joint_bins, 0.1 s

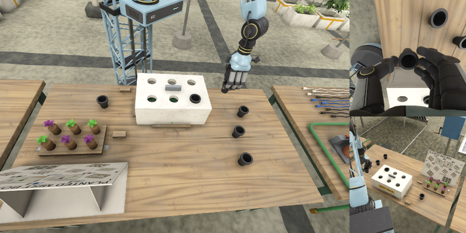R joints 0 40 -4 105 2 33 42, 720 -33 161, 3 -2 -100, 70 -72 4, 50, tips 0 -35 176, 30 29 177, 0 38 179, -30 30 177. Torso joints 581. Camera 859 -771 716, -30 51 -81, 77 63 12

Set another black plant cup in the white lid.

133 120 128 137 128 128 123 59 128 128 128 128 128 128 128 128 128 128 128 128 128
